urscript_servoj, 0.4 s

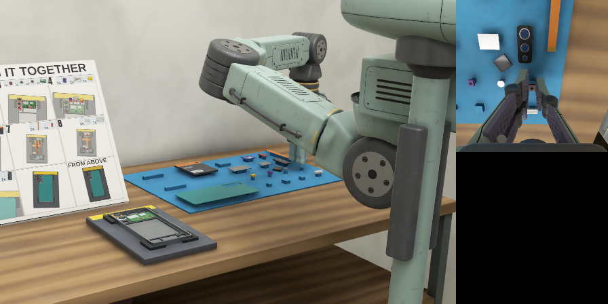R joints -5 107 92 86 73 89 108, 670 -352 41, 0 0 -100, -15 -99 0, 9. Torso joints 618. Base. Camera -332 943 477, 67 -70 -26, -72 -70 3
servoj([-0.0926, 1.8657, 1.6042, 1.4950, 1.2780, 1.5586, 1.8931])
rq_move(236)
set_torso([0.618])
set_base([0.000, 0.000, 0.0000])

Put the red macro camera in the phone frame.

servoj([-0.2859, 1.9066, 1.5231, 1.6399, 1.2285, 1.5921, 1.9311])
rq_move(241)
set_base([0.000, 0.000, 0.0001])
